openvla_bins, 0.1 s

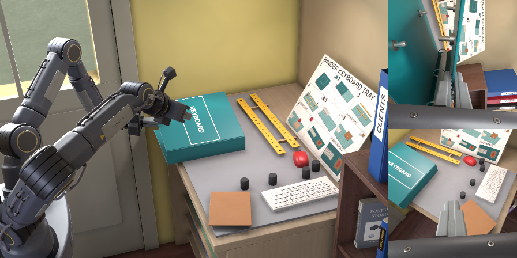R -20 -37 1510, 54 20 82, 77 29 -57, 0. L -127 -23 2026, 100 7 -5, 1 -70 -71, 3. Base. Camera 1111, -6 -86 -51

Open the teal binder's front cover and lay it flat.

128 128 128 128 128 128 0 126 119 130 141 125 130 0 128 128 128
